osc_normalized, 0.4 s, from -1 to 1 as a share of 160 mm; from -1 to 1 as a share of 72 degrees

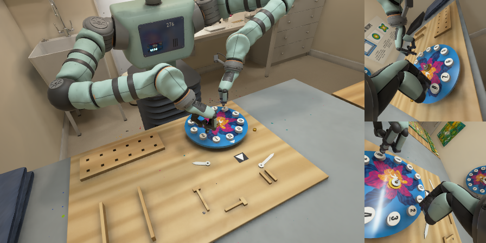R 514 -28 78, 1 0 -100, 64 77 1, 0, tips 18 37 68, 14 42 105, 5 36 63. L 412 104 78, 0 0 -100, -65 76 0, 0, tips 18 -37 68, 14 -43 106, 5 -37 63. Base. Camera 915 -239 480, -74 25 -62, 40 91 -10

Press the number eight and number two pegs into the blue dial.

[-0.048, -0.049, -0.087, 0.000, 0.000, 0.000, 1.00, 0.000, 0.000, 0.000, 0.000, 0.000, 0.000, 0.000, 0.000, 0.000, 0.059, 0.054, -0.087, 0.000, 0.000, 0.000, 1.00, 0.000, 0.000, 0.000, 0.000, 0.000, 0.000, 0.000, 0.000, 0.000, 0.000, 0.000, 0.000]
